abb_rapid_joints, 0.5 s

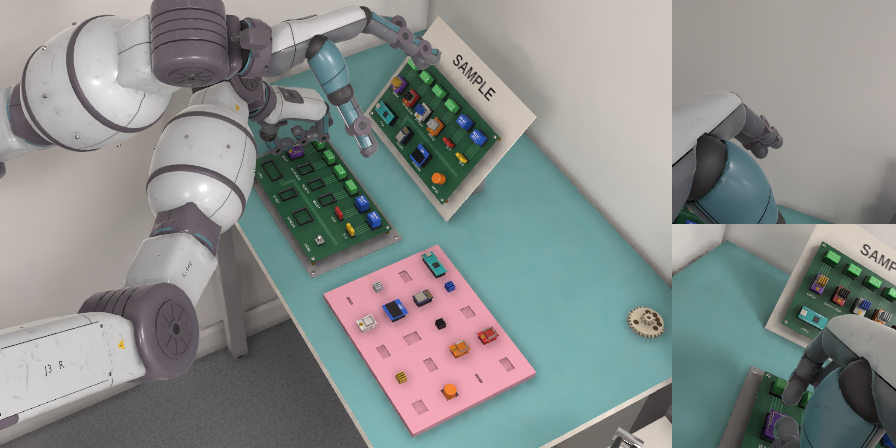R joints 53 1 -36 57 -6 -74 64, 884 -26 861, 6 4 -100, 86 -50 3, 3, tips 24 41 133, 27 75 135, 9 54 90. L joints 62 -1 -50 97 15 -70 83, 709 -326 1267, 21 -72 -66, -97 -10 -21, 119, tips 21 14 152, 30 -130 154, 6 -130 154. Torso joints 568. Base. Camera 35 -747 1988, 51 38 -77, 60 -80 0
T_ROB_R: MoveAbsJ [52.5,1.0,-36.3,57.3,-6.5,-73.5,64.0], vmax, fine, tool0;
T_ROB_R: g_MoveTo 3.4;
T_ROB_R: Set_thumb [23.9,40.5,132.9];
T_ROB_R: Set_index [26.9,75.1,135.4];
T_ROB_R: Set_middle [8.8,53.6,90.5];
T_ROB_L: MoveAbsJ [61.9,-1.3,-49.6,97.1,14.8,-70.3,82.6], vmax, fine, tool0;
T_ROB_L: g_MoveTo 119.0;
T_ROB_L: Set_thumb [21.4,13.5,151.9];
T_ROB_L: Set_index [29.9,-129.6,153.6];
T_ROB_L: Set_middle [5.8,-130.1,154.5];
Set_torso [567.7];
Set_base [0.0,0.0,0.0];

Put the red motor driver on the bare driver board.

T_ROB_R: MoveAbsJ [50.0,5.4,-34.4,64.8,-5.1,-76.9,61.3], vmax, fine, tool0;
T_ROB_R: Set_thumb [24.0,41.2,132.9];
T_ROB_R: Set_index [26.9,75.2,135.4];
T_ROB_R: Set_middle [8.8,54.1,92.1];
T_ROB_L: Set_thumb [21.3,13.5,151.9];
T_ROB_L: Set_index [30.0,-129.5,153.6];
Set_base [0.1,0.0,0.0];
